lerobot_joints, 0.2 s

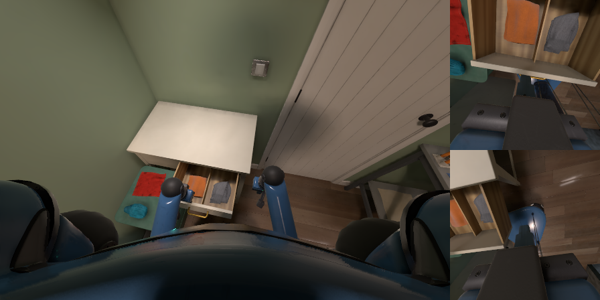R joints -13 -17 132 0 -112 23, 322 -160 923, 6 2 -100, -18 -98 -3, 0. L joints -6 -26 133 0 -103 -4, 282 192 895, 8 -1 -100, -18 -98 0, 0. Torso joints 737. Base. Head 1 58. Camera 99 2 1649, 53 1 -85, 2 -100 0
{"right_j1.pos": -12.8, "right_j2.pos": -16.8, "right_j3.pos": 132.1, "right_j4.pos": 0.2, "right_j5.pos": -111.5, "right_j6.pos": 23.3, "right_grip.pos": 0, "left_j1.pos": -6.4, "left_j2.pos": -26.4, "left_j3.pos": 133.5, "left_j4.pos": 0.2, "left_j5.pos": -102.6, "left_j6.pos": -3.9, "left_grip.pos": 0, "t1.pos": 737.3, "forward.pos": 0.0, "left.pos": 0.0, "turn_left.pos": 0.0, "pan.pos": 1.4, "tilt.pos": 58.0}

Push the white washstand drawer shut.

{"right_j1.pos": -12.8, "right_j2.pos": -16.8, "right_j3.pos": 132.1, "right_j4.pos": 0.2, "right_j5.pos": -111.5, "right_j6.pos": 23.3, "right_grip.pos": 0, "left_j1.pos": -8.6, "left_j2.pos": -34.4, "left_j3.pos": 134.6, "left_j4.pos": 0.3, "left_j5.pos": -94.2, "left_j6.pos": -1.8, "left_grip.pos": 0, "t1.pos": 737.2, "forward.pos": 0.1, "left.pos": 0.0, "turn_left.pos": 0.0, "pan.pos": 1.4, "tilt.pos": 58.0}
